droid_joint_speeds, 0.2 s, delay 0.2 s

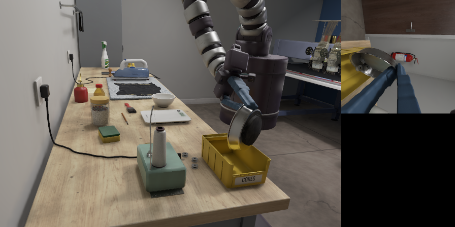R joints -34 19 20 34 -72 -18 54, 343 510 217, 6 95 -31, -19 32 93, 4. Torso joints 395. Camera 751 1110 416, -27 -91 -32, -96 27 4

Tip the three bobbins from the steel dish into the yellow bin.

[0.34, 0.19, -0.23, -0.12, -0.45, -0.29, 0.57, 1.00, 0.000]
